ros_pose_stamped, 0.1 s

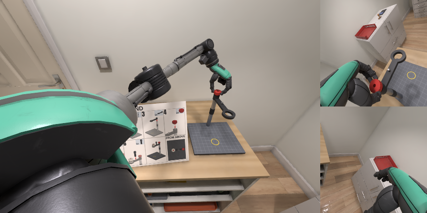R 386 -299 388, 0 0 -100, 100 0 0, 96, tips 15 -12 123, 21 106 124, 4 106 125, -13 107 122, -28 104 102. L 627 311 267, -1 0 -100, -42 91 0, 27, tips 15 -26 124, 24 -68 125, 6 -67 125, -10 -43 56, -22 -41 51. Base. Head 52 36. Camera 77 69 592, 47 63 -61, 78 -62 -4
right_pose: {position: {x: 0.3857, y: -0.2992, z: 0.3884}, orientation: {x: -0.707, y: -0.707, z: 0.000, w: 0.001}}
right_gripper: {position: 0.0960}
right_thumb: {thumb_x: 0.0149, thumb_y: -0.0120, thumb_z: 0.1231}
right_index: {index_x: 0.0211, index_y: 0.1056, index_z: 0.1242}
right_middle: {middle_x: 0.0039, middle_y: 0.1063, middle_z: 0.1253}
right_ring: {ring_x: -0.0125, ring_y: 0.1067, ring_z: 0.1216}
right_little: {little_x: -0.0282, little_y: 0.1044, little_z: 0.1022}
left_pose: {position: {x: 0.6275, y: 0.3109, z: 0.2669}, orientation: {x: 0.214, y: -0.977, z: 0.001, w: 0.005}}
left_gripper: {position: 0.0267}
left_thumb: {thumb_x: 0.0150, thumb_y: -0.0259, thumb_z: 0.1240}
left_index: {index_x: 0.0236, index_y: -0.0678, index_z: 0.1250}
left_middle: {middle_x: 0.0062, middle_y: -0.0674, middle_z: 0.1248}
left_ring: {ring_x: -0.0103, ring_y: -0.0426, ring_z: 0.0561}
left_little: {little_x: -0.0219, little_y: -0.0414, little_z: 0.0507}
base: {forward: 0.0000, left: 0.0000, turn_left: 0.000}
head: {pan: 0.901, tilt: 0.628}

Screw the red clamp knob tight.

right_pose: {position: {x: 0.3860, y: -0.2992, z: 0.3882}, orientation: {x: -0.707, y: -0.707, z: 0.000, w: 0.001}}
left_pose: {position: {x: 0.6292, y: 0.3097, z: 0.2675}, orientation: {x: 0.206, y: -0.979, z: 0.001, w: 0.005}}
left_gripper: {position: 0.0116}
left_thumb: {thumb_x: 0.0140, thumb_y: -0.0369, thumb_z: 0.1220}
left_index: {index_x: 0.0236, index_y: -0.0628, index_z: 0.1240}
left_middle: {middle_x: 0.0062, middle_y: -0.0634, middle_z: 0.1238}
left_ring: {ring_x: -0.0106, ring_y: -0.0421, ring_z: 0.0559}
left_little: {little_x: -0.0212, little_y: -0.0406, little_z: 0.0512}
base: {forward: -0.0001, left: 0.0000, turn_left: 0.000}
